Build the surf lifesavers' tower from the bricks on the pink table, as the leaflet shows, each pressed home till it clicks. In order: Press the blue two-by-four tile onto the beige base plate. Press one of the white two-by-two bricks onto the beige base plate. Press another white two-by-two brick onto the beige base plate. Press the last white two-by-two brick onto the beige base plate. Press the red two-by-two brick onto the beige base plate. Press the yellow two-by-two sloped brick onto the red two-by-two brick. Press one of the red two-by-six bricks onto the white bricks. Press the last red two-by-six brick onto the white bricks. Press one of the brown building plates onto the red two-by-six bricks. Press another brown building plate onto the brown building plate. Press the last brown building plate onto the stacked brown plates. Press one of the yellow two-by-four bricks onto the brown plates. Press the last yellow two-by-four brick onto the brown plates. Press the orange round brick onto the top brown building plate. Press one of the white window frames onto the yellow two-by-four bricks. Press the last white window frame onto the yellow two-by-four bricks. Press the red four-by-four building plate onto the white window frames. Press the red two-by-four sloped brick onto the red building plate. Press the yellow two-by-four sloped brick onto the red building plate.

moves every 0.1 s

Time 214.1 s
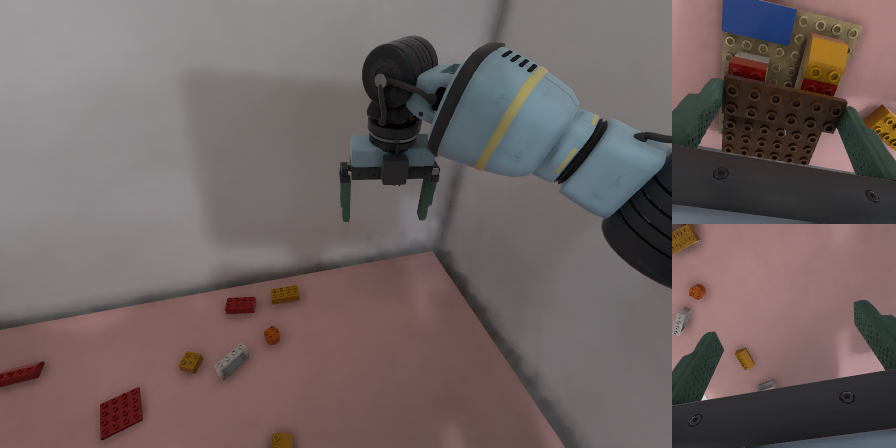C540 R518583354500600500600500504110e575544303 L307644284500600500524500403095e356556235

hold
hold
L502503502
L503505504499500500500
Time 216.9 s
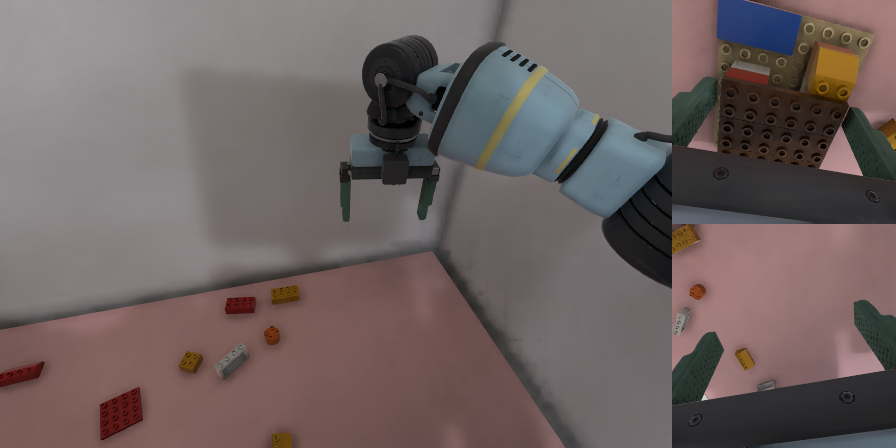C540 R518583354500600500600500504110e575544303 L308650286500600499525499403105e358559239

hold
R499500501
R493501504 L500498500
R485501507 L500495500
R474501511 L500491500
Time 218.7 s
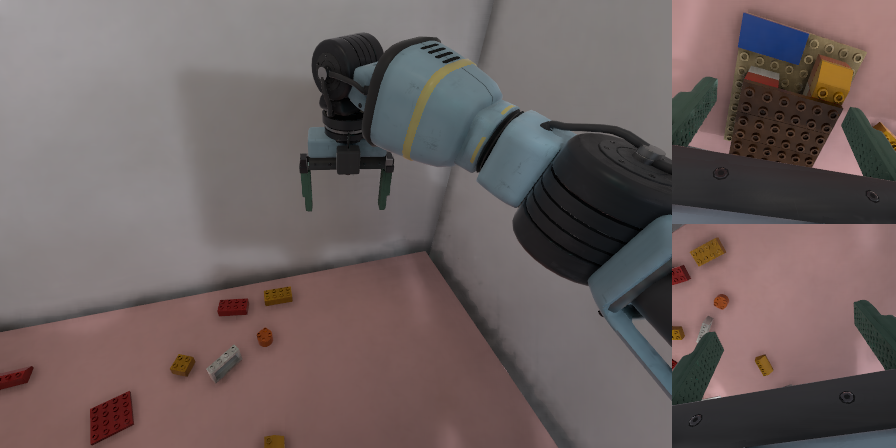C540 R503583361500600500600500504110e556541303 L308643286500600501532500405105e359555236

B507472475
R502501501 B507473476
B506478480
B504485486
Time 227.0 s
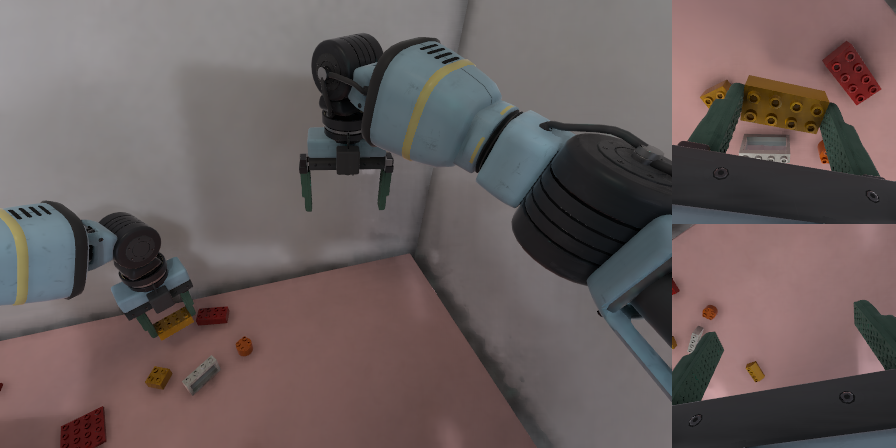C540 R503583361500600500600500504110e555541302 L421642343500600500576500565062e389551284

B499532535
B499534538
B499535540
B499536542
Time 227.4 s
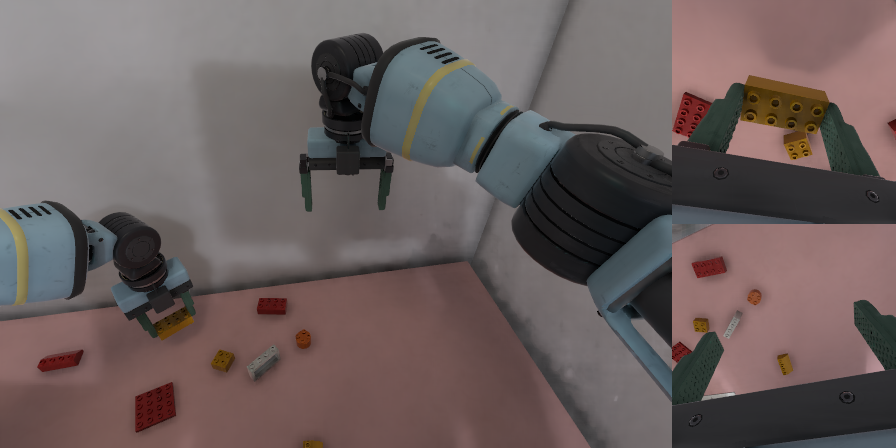C540 R503583361500600500600500504110e556541302 L421642343500600500576500565062e390551284

B499537542
B499537541
B499535539
L500500500 B499532537
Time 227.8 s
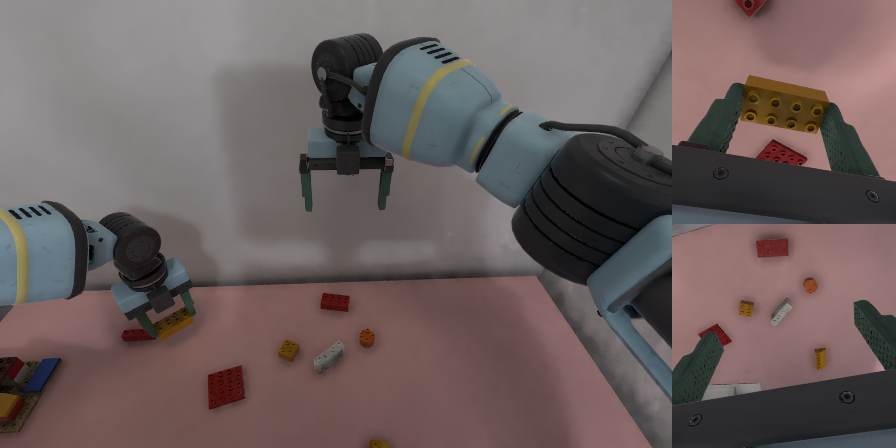C540 R503583361500600500600500504110e556541302 L421642343500600500576500565062e391551284

B499529534
B499526529
B500522524
B500517519
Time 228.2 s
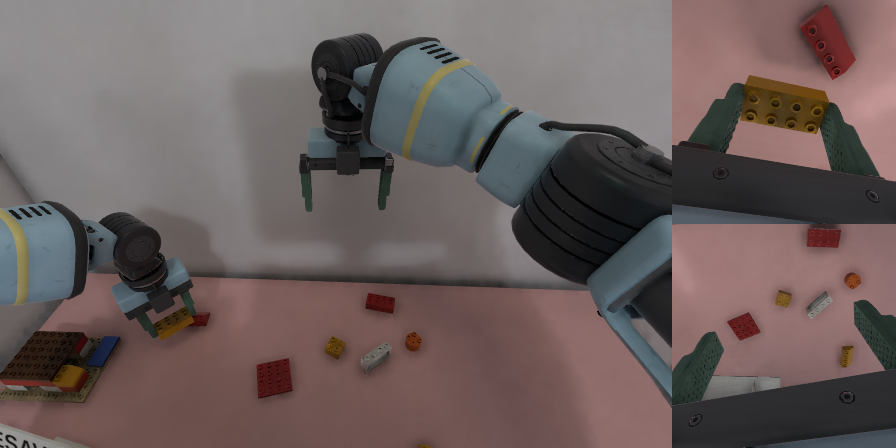C540 R503583361500600500600500504110e553541303 L421642343500600500576500565062e388552283

B500511513
B500506507
hold
hold
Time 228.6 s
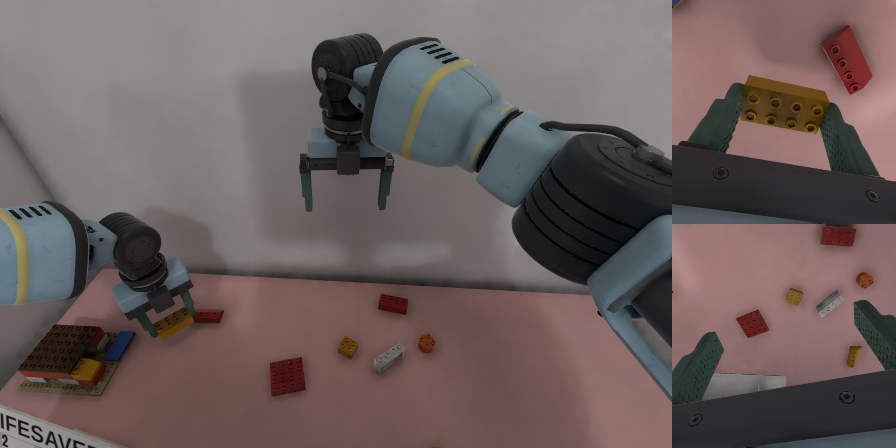C540 R503583361500600500600500504110e553541303 L421642343500600500576500565062e387552283

hold
hold
hold
L493500499500497500500
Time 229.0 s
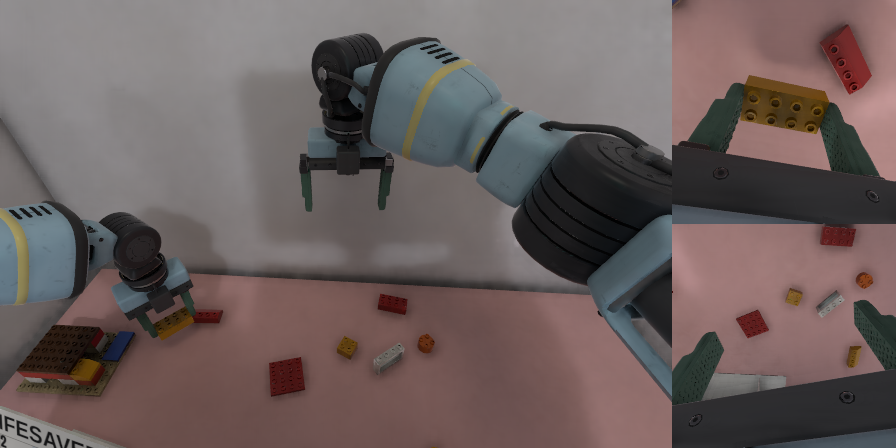C540 R503583361500600500600500504110e553542303 L421642343500600500575500566062e387552283

L484499498500494500500
L471498497500489500500
L459498496500485500500
L450497495500482500500e480498482
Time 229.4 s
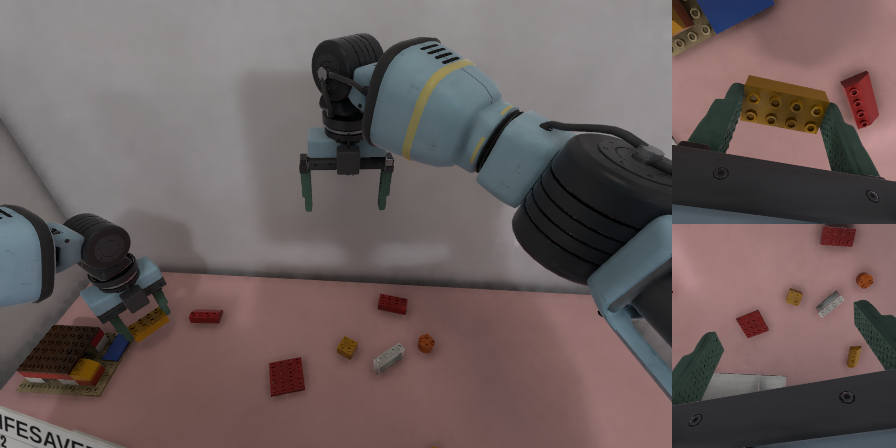C540 R503583361500600500600500504110e553542303 L407641341500600500562500578062e382552278

L446497495500479500500e481497481
L444497495500478500500e483499482
L443499494500479500500e485501484
L443500494500479500500e488503486
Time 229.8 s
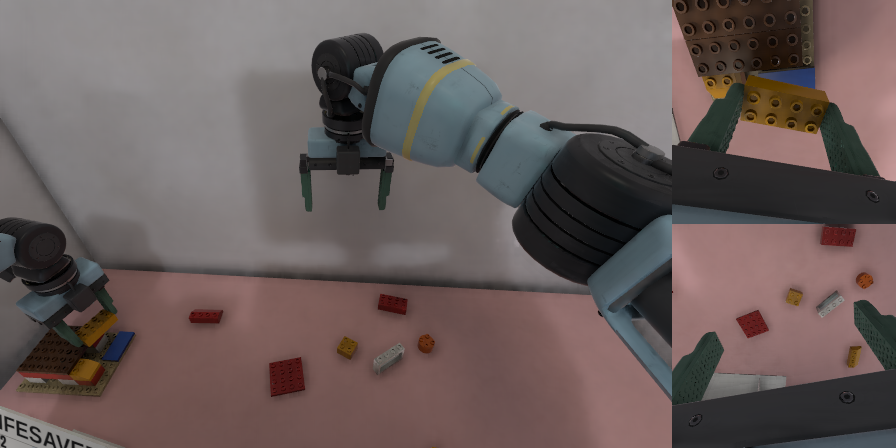C540 R503583361500600500600500504110e553541303 L386640339500600500538500592062e374551271

L444500494500479500500e491505489
L451501495500481500500e494506491
L459504495500484500500e497506496
L473504498500490501500
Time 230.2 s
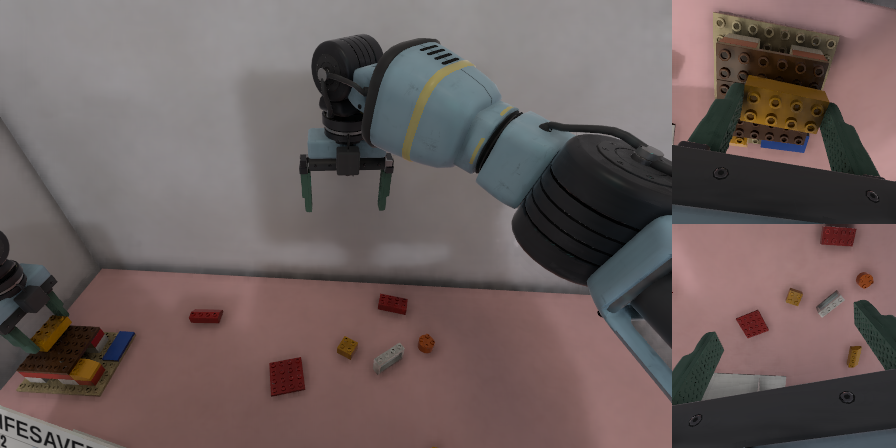C540 R503583361500600500600500504110e553542303 L363641337500600500509500600062e372554267

L484502500500495501500
L494502500500498500500
hold
hold
hold
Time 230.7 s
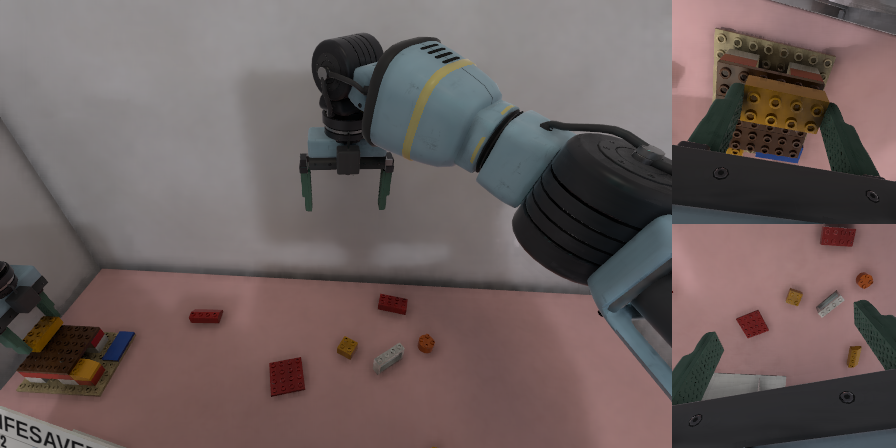C540 R503583361500600500600500504110e553541303 L360642337500600500506500600062e372555267

L500506502
L500511503500500501500
L500508501
hold
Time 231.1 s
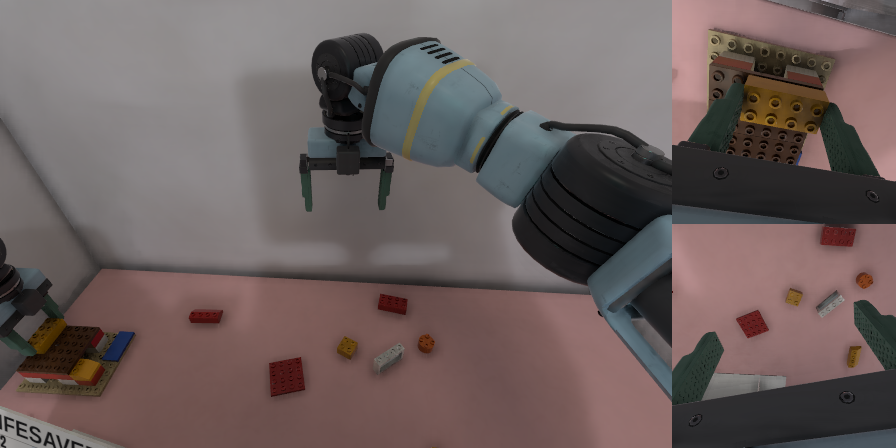C540 R503583361500600500600500504110e553541303 L360644338499600500506500600062e373556269

L499501500
L498501501
L500501502
L503500501
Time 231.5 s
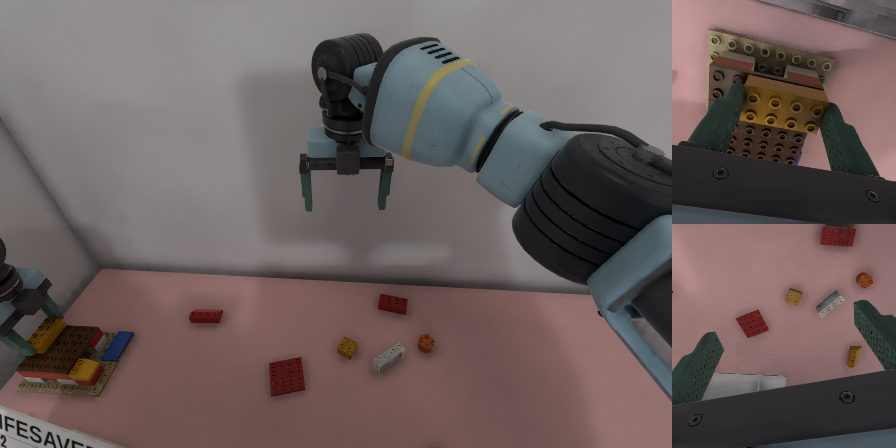C540 R503583361500600500600500504110e553541303 L360645338499600500506500600062e373557269

L503501499
L500502497
L498509497
L499516498
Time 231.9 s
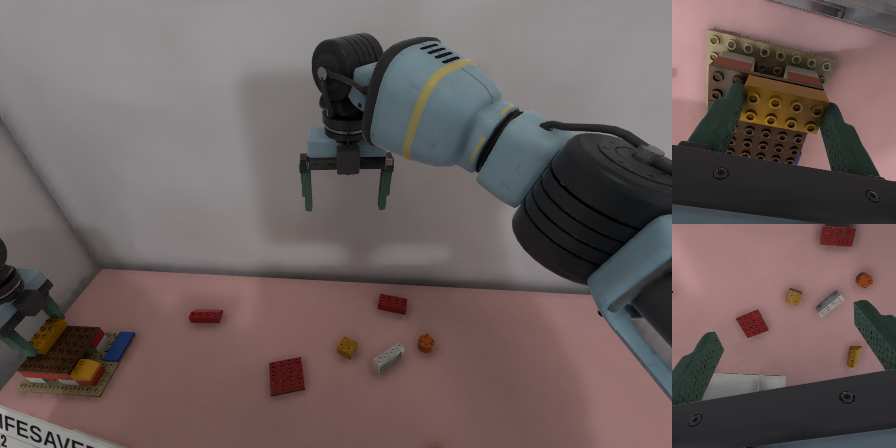C540 R503583361500600500600500504110e552542303 L360645338500600501506499600062e373557269

L499517498
L499514498
L499509498
L499505498
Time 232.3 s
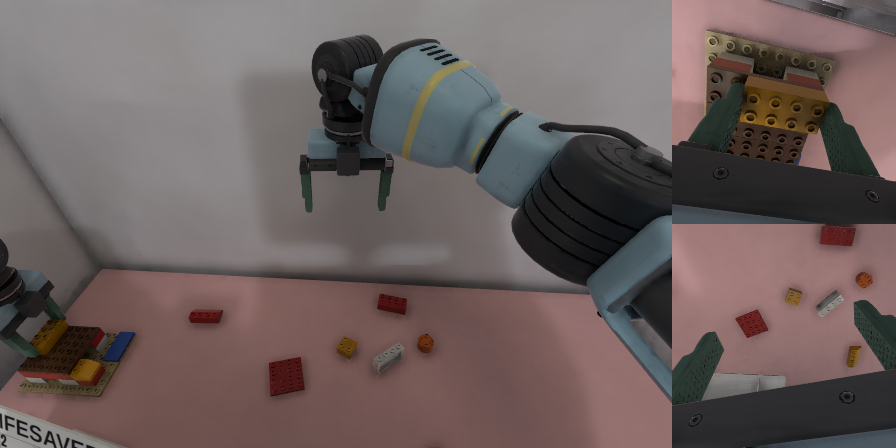C540 R503583361500600500600500504110e552542303 L360646338500600501506499600062e373558269

L499504498
hold
hold
hold
L499502498499500500527
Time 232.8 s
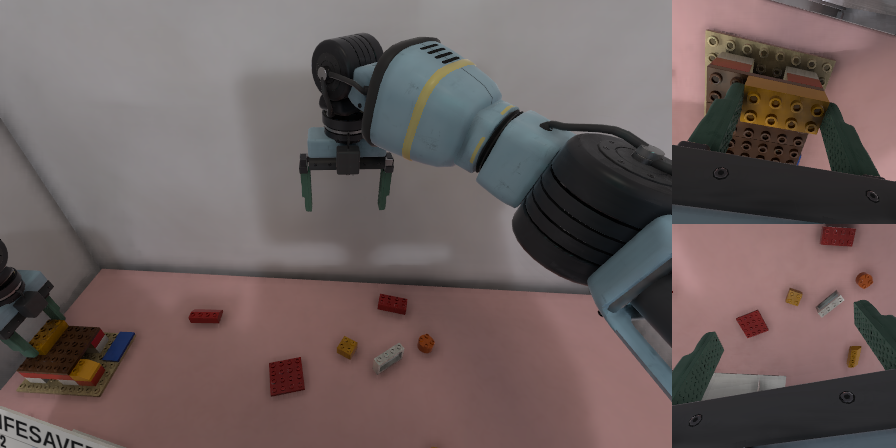C540 R503583361500600500600500504110e553541303 L361646338500600501506499600062e373557269

L499500498
L499498498
L500493500
L500485500500501500500
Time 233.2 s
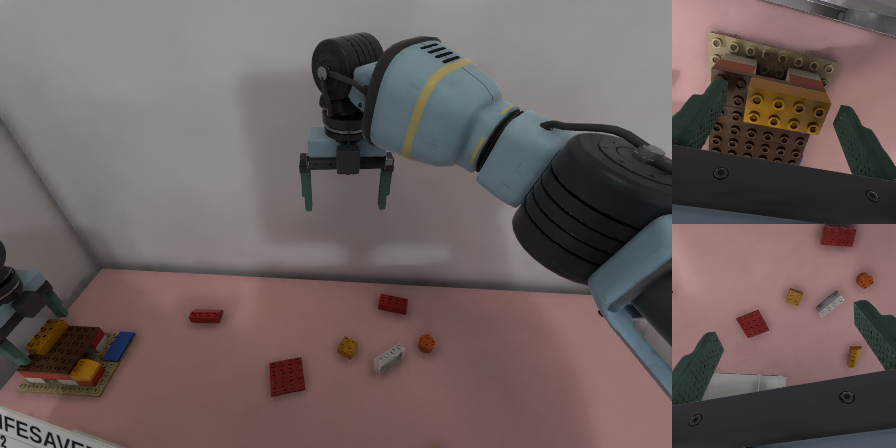C540 R503583361500600500600500504110e553541303 L361645337499600500506500600089e373557268

L501478499500503500500
L501476496500510500500e492484492
L500477493500517500500
L500481490500525500500
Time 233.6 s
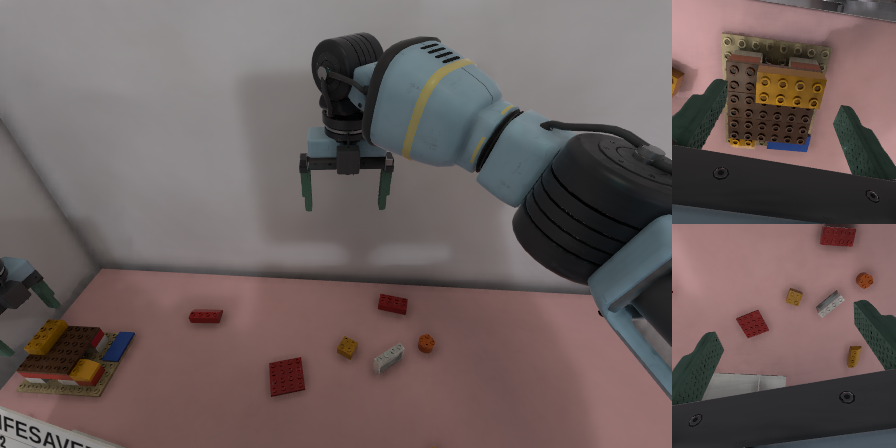C540 R503583361500600500600500504110e553541303 L361635335499600500520500598089e369550264

L501484488500531500500
L501487487499534500500
L501487486499536500500e491493484
L501488486500536500500e491492484
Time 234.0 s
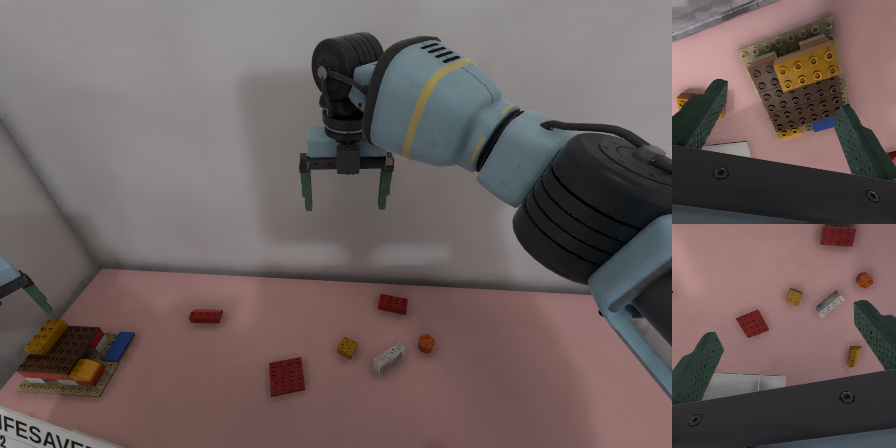C540 R503583361500600500600500504110e553541303 L361629331500600500558500581089e365548257

L501487486500536500500
L501487486500535500500
L501487487500535500500
L501487487500536501500
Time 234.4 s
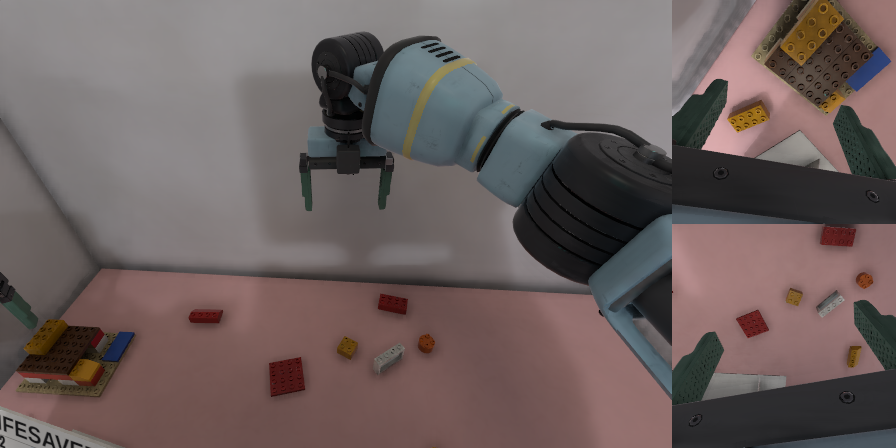C540 R503583361500600500600500504110e553541303 L361622324500600501594500534089e361546249

L502488486499536501500
L501488486499536500500e495496486
L501487487500536500500e495495485
L501487487500535500500
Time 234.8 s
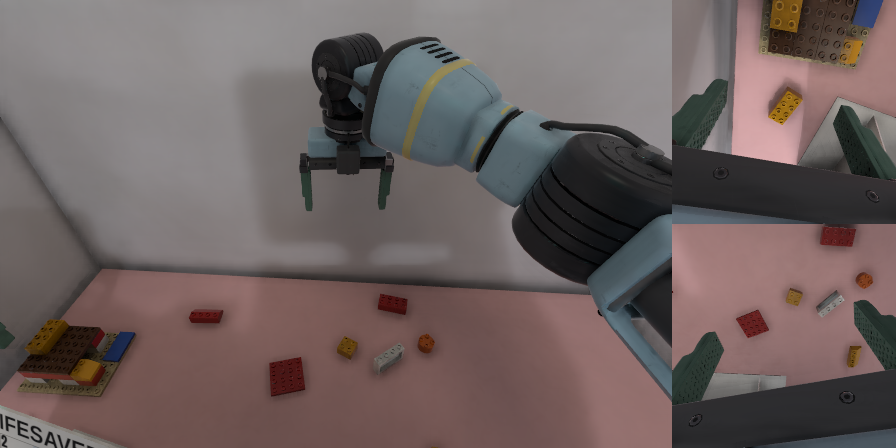C540 R503583361500600500600500504110e553541303 L362617319500600501598500481089e358545243

L501489485499536500500
L501487486500536500500
L501487487500536500500
L501489487500535500500
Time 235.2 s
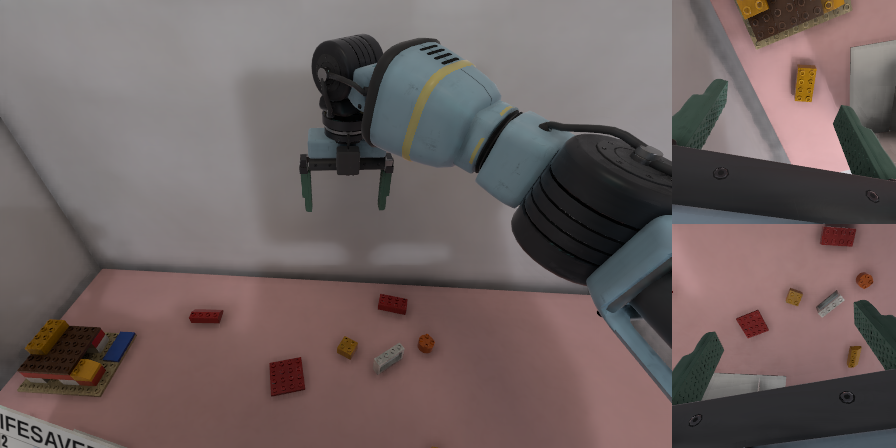C540 R503583361500600500600500504110e553542303 L362612313500600500575500433089e356545236

L501491487500535500500
L501500487500534501500
L501510488500533501500
L501523489500530500500
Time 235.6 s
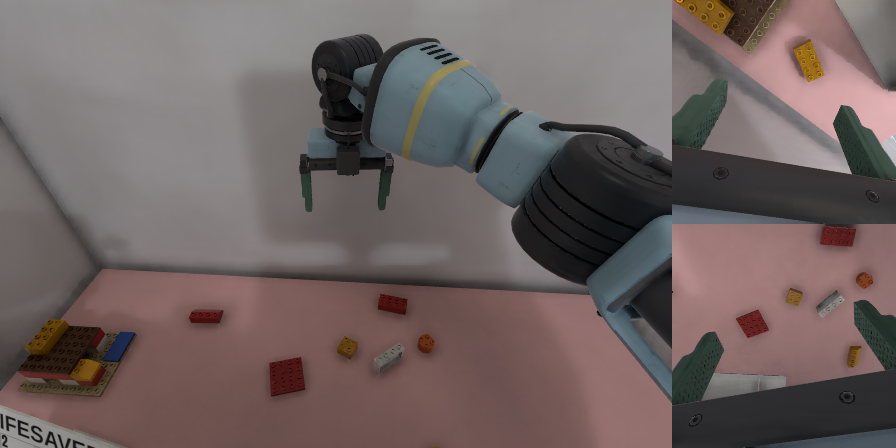C540 R503583361500600500600500504110e553542303 L363612307500600500533500406089e355547231

L500534489500528500500
L500541490500527500500
L501543490500526500500
L501543490500526500500
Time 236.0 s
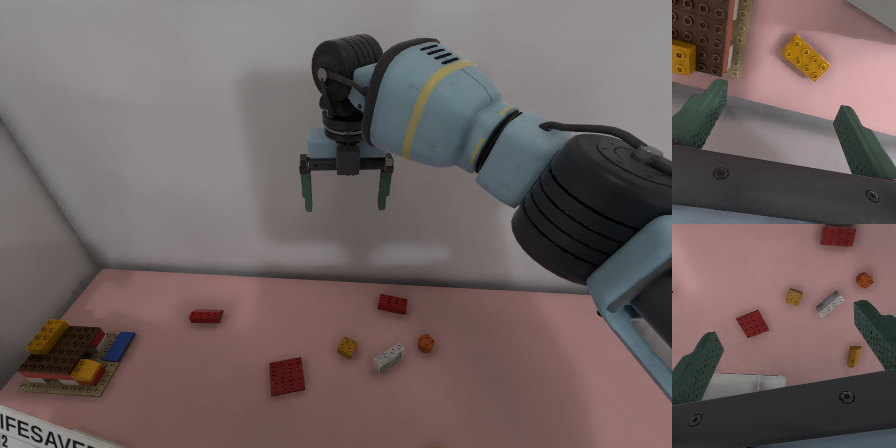C540 R503583361500600500600500504110e553542303 L363628303500600500492500400089e355550229

L500543490500526501500e500502506
L500540492501523501500
L500535494501521500500
L500526494500515500500
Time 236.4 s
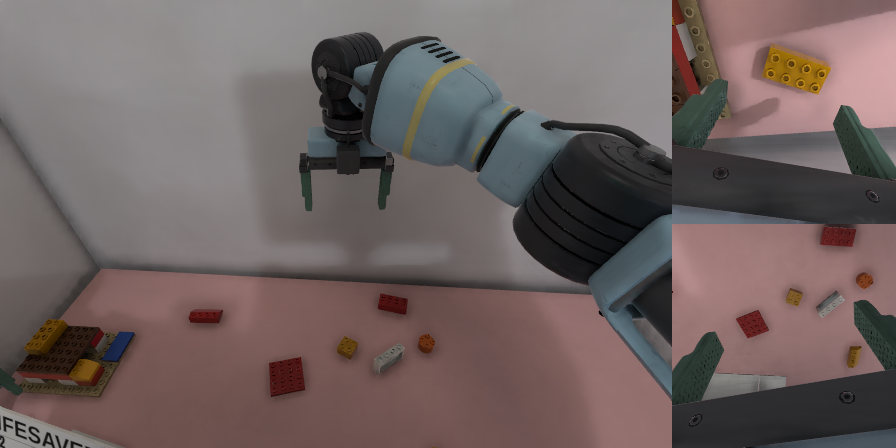C540 R503583361500600500600500504110e553541303 L363644299500600500458500409089e355551232

L501517496500510500500
L500508498
hold
L500500500500500500500
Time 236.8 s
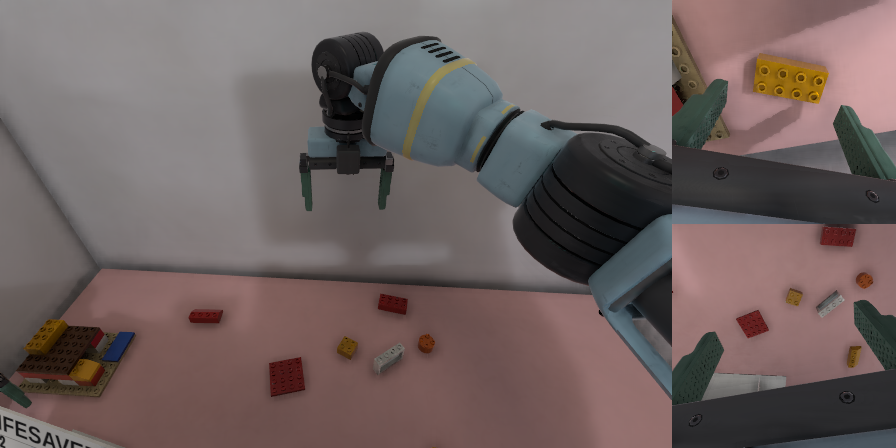C540 R503583361500600500600500504110e553541303 L363649298500600500450500413089e356552233

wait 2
L501503498
L503507496500499500500
L504510495500498501500
L504512496499498501500
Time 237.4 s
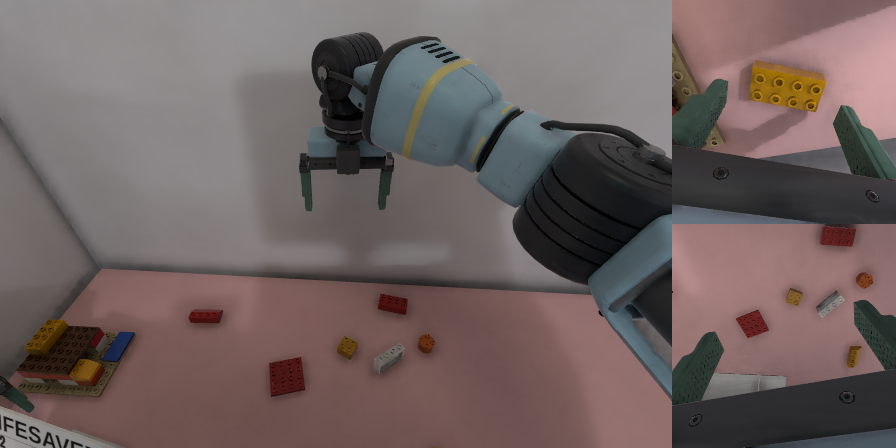C540 R503583361500600500600500504110e553541303 L364652296499600500451500413089e356552234

L502514497
L500513500
L500510500
L500505500
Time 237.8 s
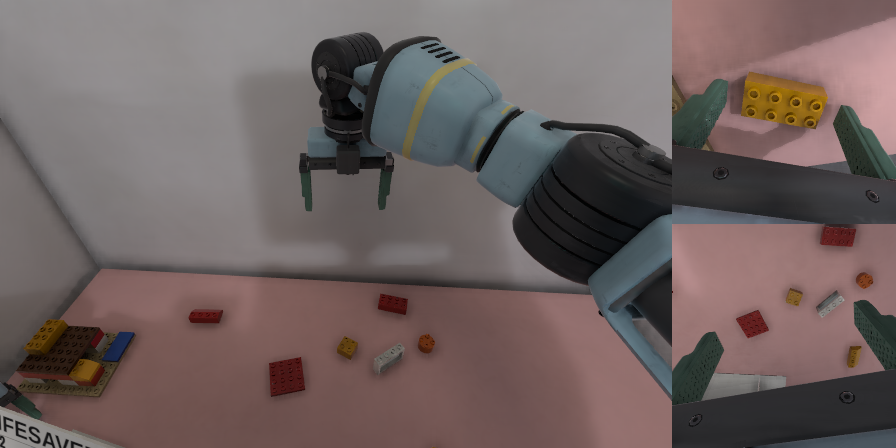C540 R503583361500600500600500504110e553541303 L365657296499600499452499412089e357553236

L500502500
hold
hold
hold
L500500500500500500460
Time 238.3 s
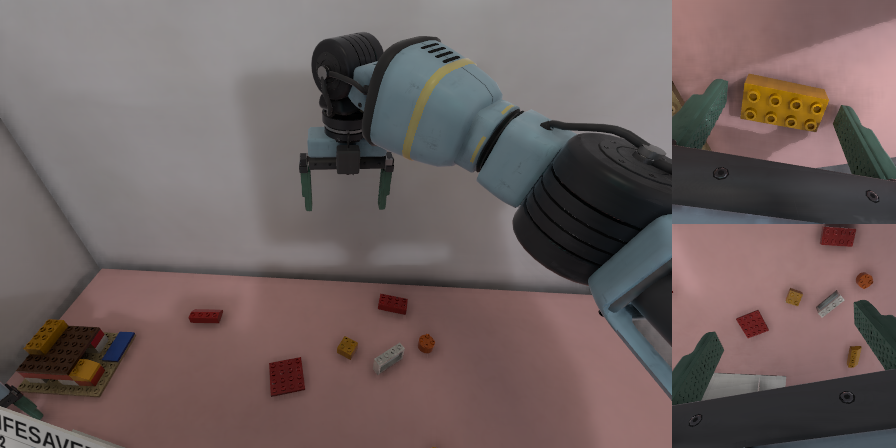C540 R503583361500600500600500504110e553541303 L365658296499600499452499412089e357554237

L500500500500500500460
L500500500500500500460
L500500500500500500460
L500500500500500500490
L500500500500500500490
L500499500500500500490
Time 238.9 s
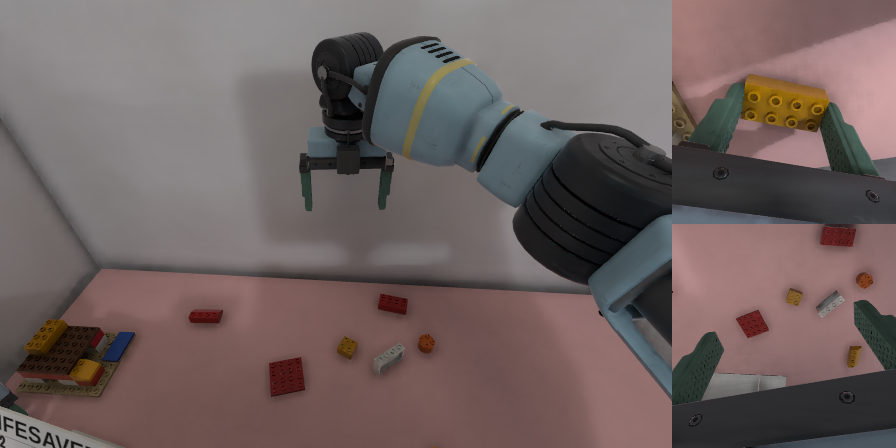C540 R503583361500600500600500504110e553541303 L365657296499600499452499412062e357554237

L500496500
L500489502500499500500
L501482507500498500500
L502475515500495500500
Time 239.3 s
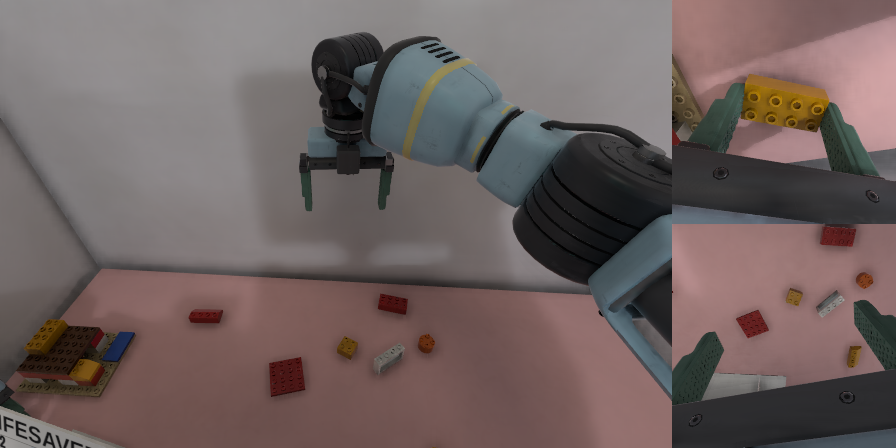C540 R503583361500600500600500504110e553541303 L365654296499600499453499412062e356553235

L503469524500493499500
L503466533500490499500
L504468541500488500500
L505475547500486500500
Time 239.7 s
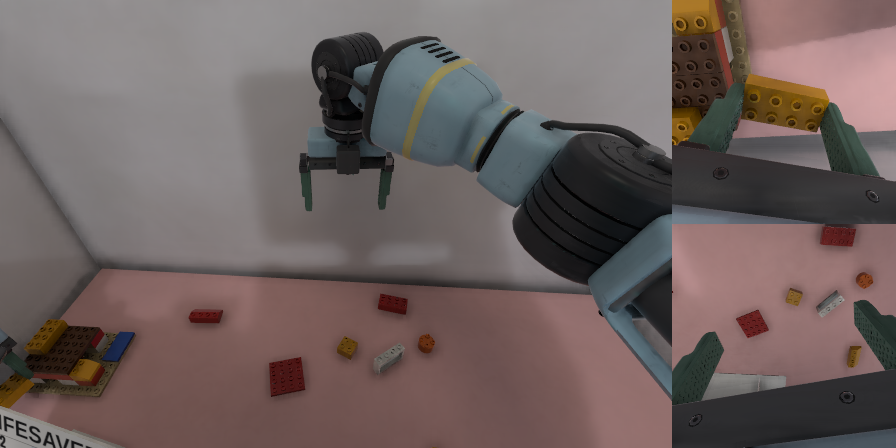C540 R503583361500600500600500504110e553541303 L366641308500600499464499407062e358550242

L506484551500485500500
L505493550500485500500
L504500544501487501500
L503504533501490501500
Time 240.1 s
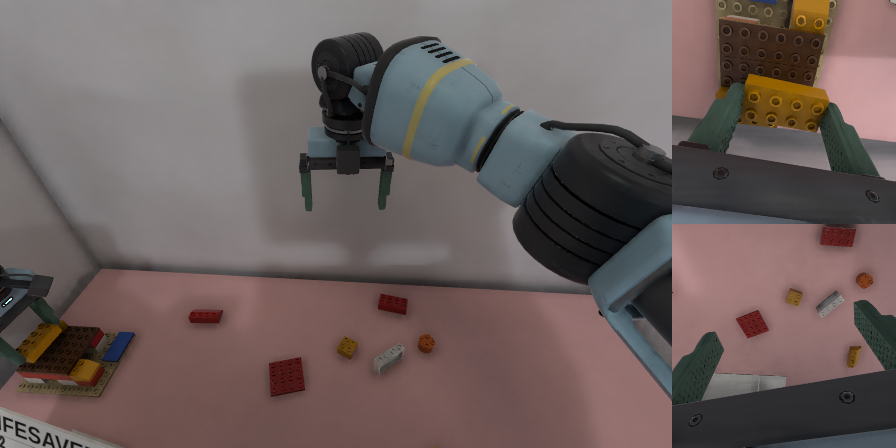C540 R503583361500600500600500504110e553541303 L368636331500600499487499401062e366551260

L502504521501494500500
L501503511501497500500
L500502504
hold
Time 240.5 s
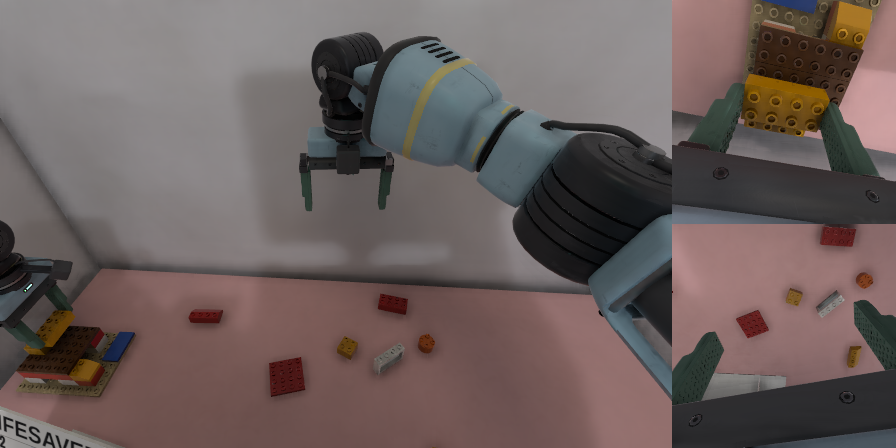C540 R503583361500600500600500504110e553541303 L369637337500600500493500400062e370553265

hold
hold
L501502500499500500500
L502504500
L502510500
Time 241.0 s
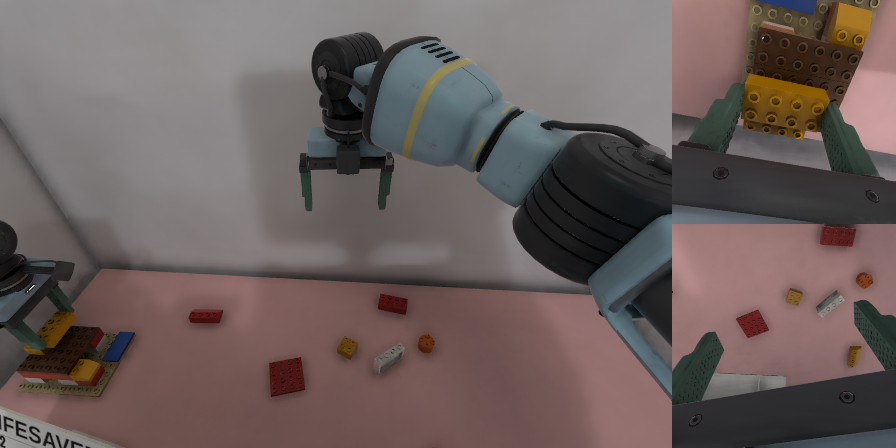C540 R503583361500600500600500504110e553541303 L370638337500600499493499400062e371553266

L500515500
L499514500
L499509500
L498505501
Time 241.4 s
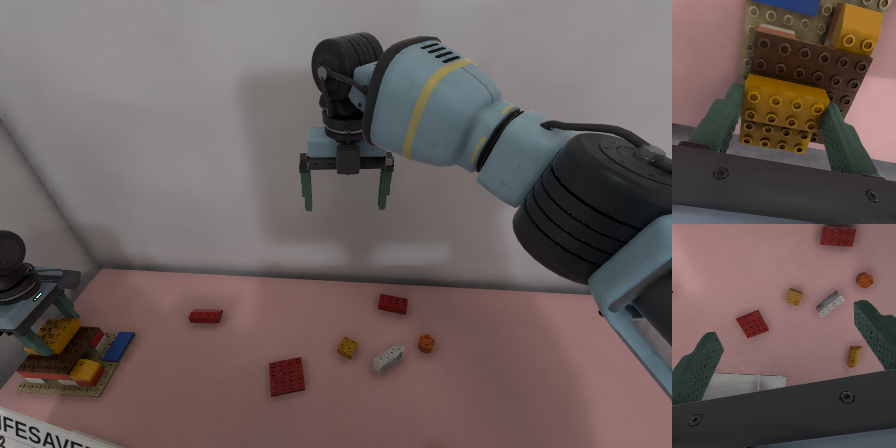C540 R503583361500600500600500504110e553541303 L369643337500600499493499400062e372556267

L498503501
L499501499
L500500497
L500501499
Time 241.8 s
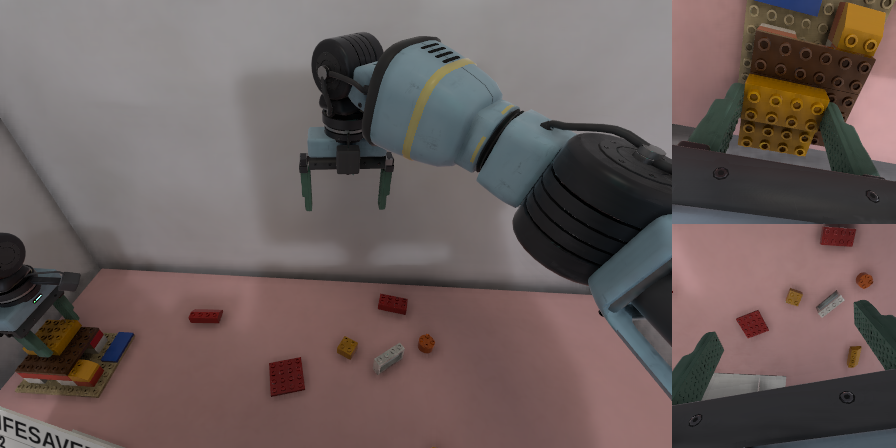C540 R503583361500600500600500504110e553541303 L369644336500600499493499400062e372556267

L500503503
L500509503
L500516502e507505507
L500517501e505505505
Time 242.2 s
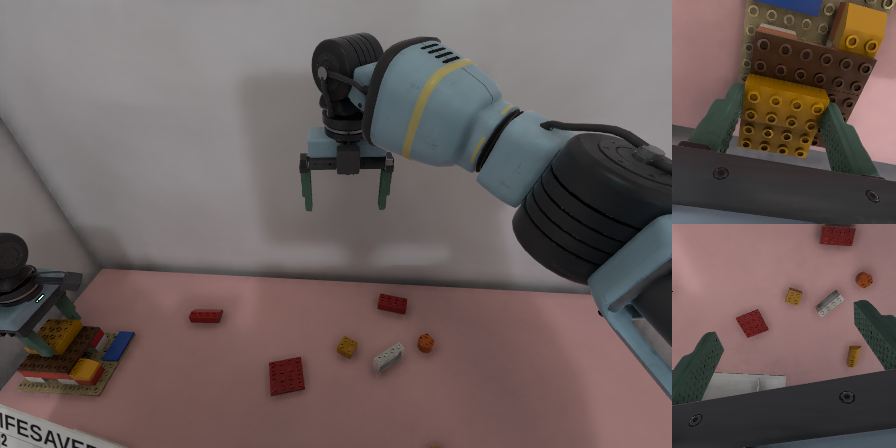C540 R503583361500600500600500504110e552541303 L369645338500600499493499400062e373557269

L499513501
L499509501
L500505501500500500500
L500504501
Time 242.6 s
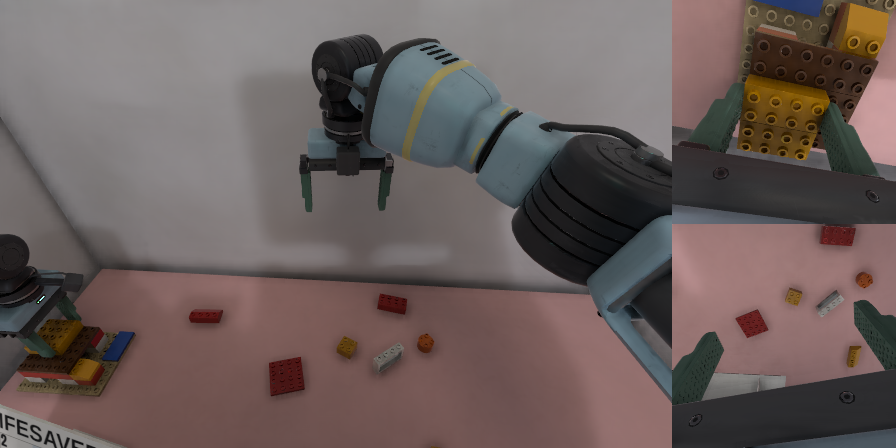C540 R503583361500600500600500504110e552542303 L369645338499600499493499400062e373557269

hold
hold
hold
L500502500500500500510
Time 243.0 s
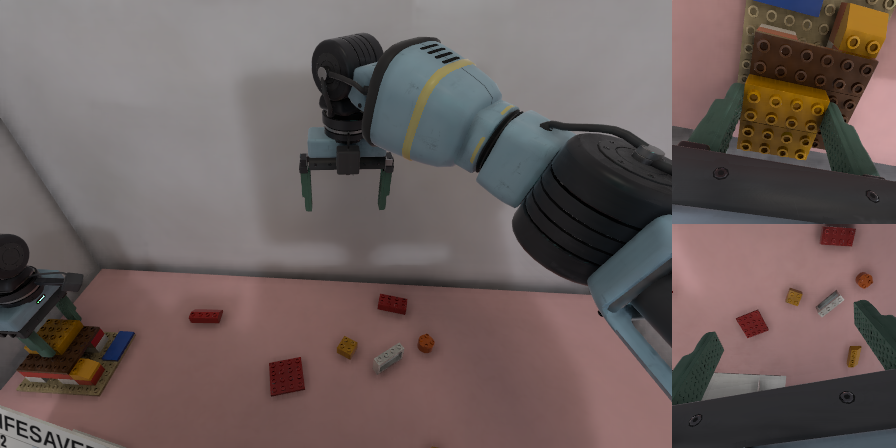C540 R503583361500600500600500504110e553542303 L369645338499600499493499400062e373557269

R501500500 L500500500
R508500499 L500498500
R518500496 L500494501
R533501492 L501487500
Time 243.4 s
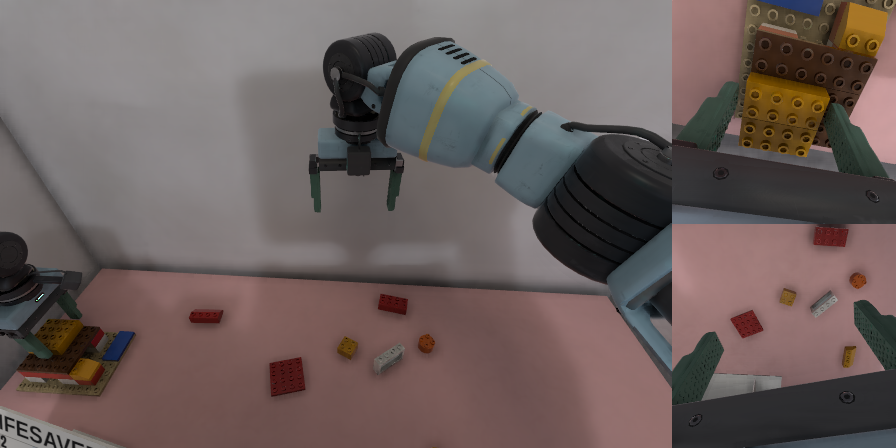C540 R508583360500600500600500504110e558542303 L369644338500600499493499400072e373556268

R545500489 L503481500
R552500488 L509479502500497500500
R550500488 L518482504500495500500
R538501491 L526491507500493500500
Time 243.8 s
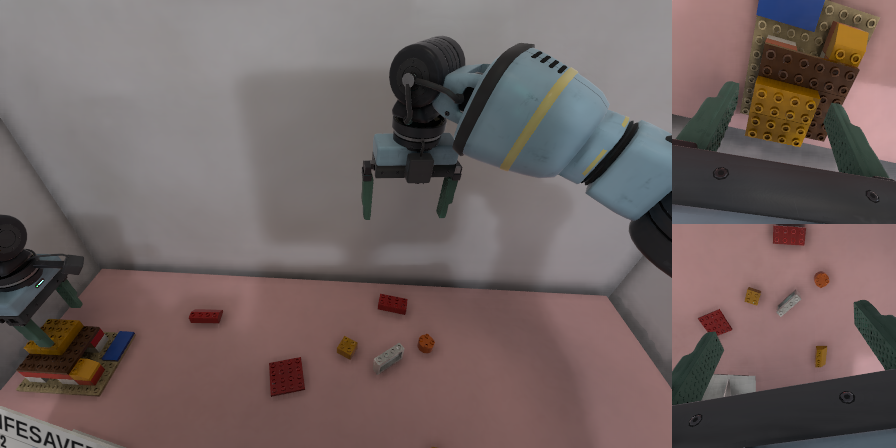C540 R529583355500600501600500504110e581544302 L374636339499600500498500400072e371552267

R524500494 L530499508500492499500e507497508
R511500498 L525505506500493499500e507499508
R503500500 L516506504500496500500e506500507
L508504503500498500500
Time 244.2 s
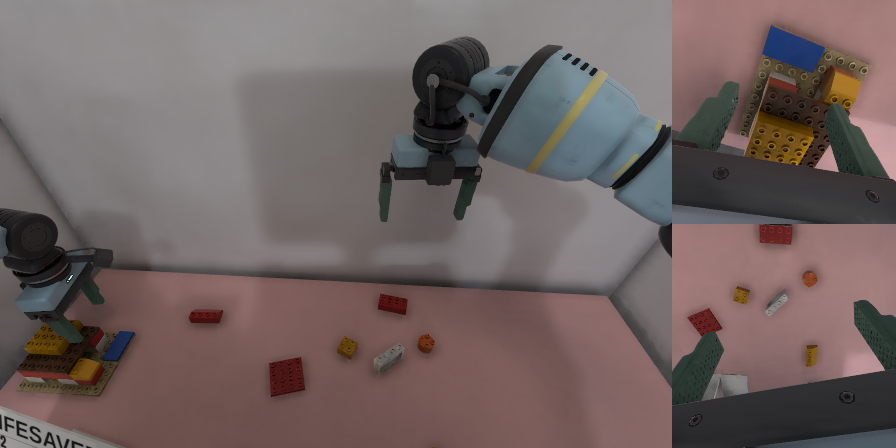C540 R533583354500600500600500504110e587545300 L383637341500600500507500400072e374552270

hold
hold
hold
B499498496
B496495484
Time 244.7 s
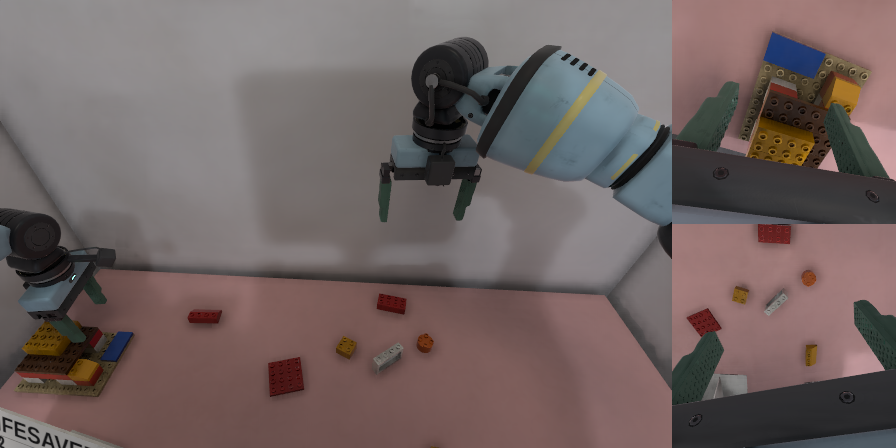C540 R533583354500600500600500504110e587545300 L384638341500600500507500400072e375552271

B492490467
L502499499 B489486451
B486483439
B484481433
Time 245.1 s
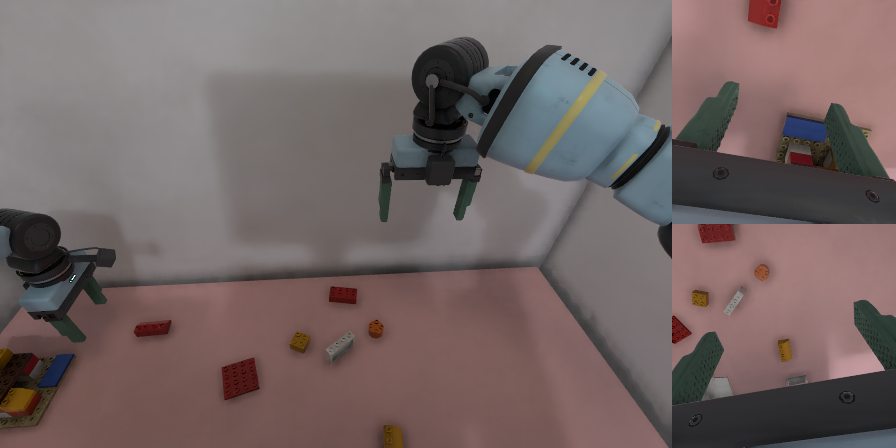C540 R533583354500600500600500504110e583545303 L384638341500600500507500400072e372552268

B483481433
B485482438
B487485447
B491489460
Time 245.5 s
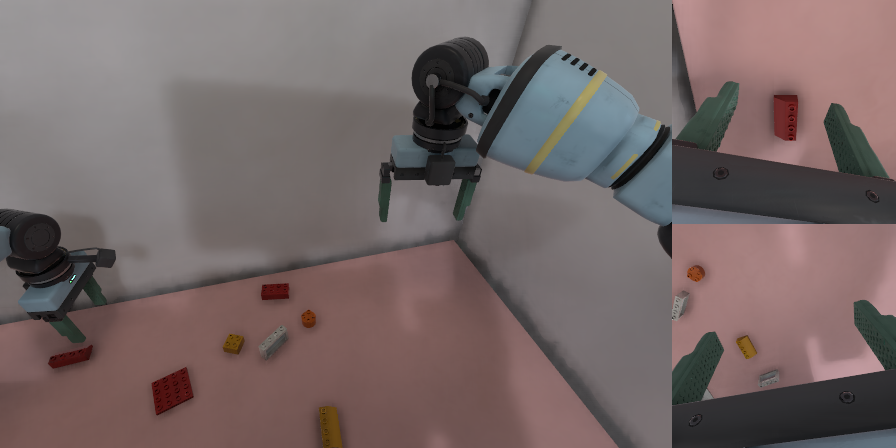C540 R533583354499600500600500504110e584545302 L383637341500600499507499400072e372552270

B495494477
hold
hold
hold
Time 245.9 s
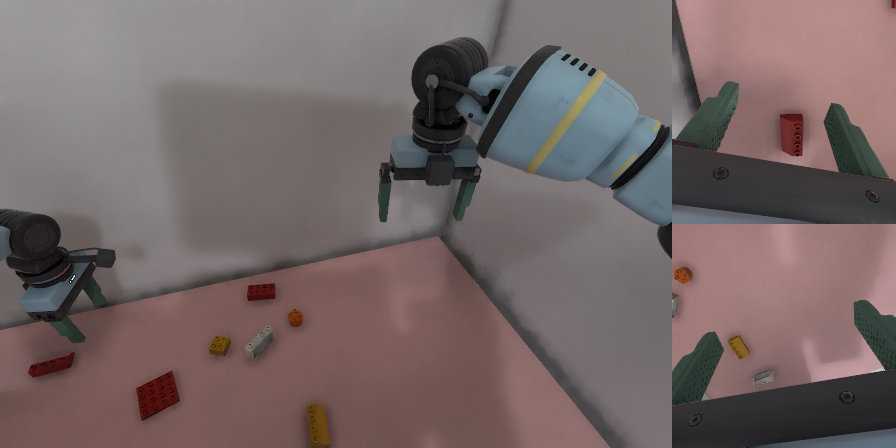C540 R533583354500600500600500504110e587545300 L384638341500600500507500400072e375552271

hold
hold
hold
hold
hold
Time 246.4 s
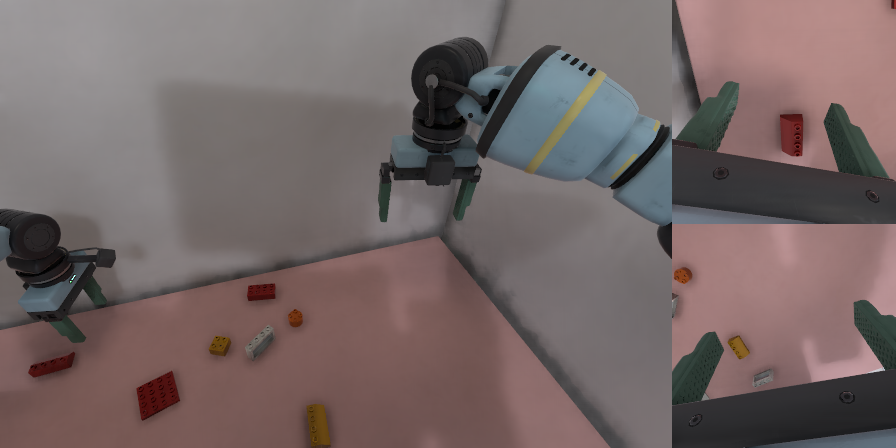C540 R533583354500600500600500504110e587545300 L384638341500600500507500400072e374552271

L508501501500498500485
L518501503500496500500
L532503506500493500500
L544504508500490500500
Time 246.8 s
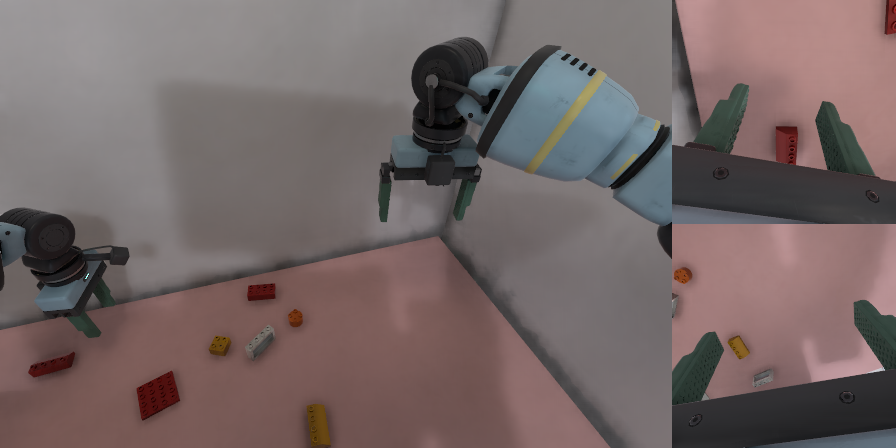C540 R533583354500600500600500504110e587545300 L391638343500600500513500401057e377552273

L554506509500487500500e521500521
L560506509500486500500e526499524
L562505510500486500500e529502524
L562505510500486499500e532504524
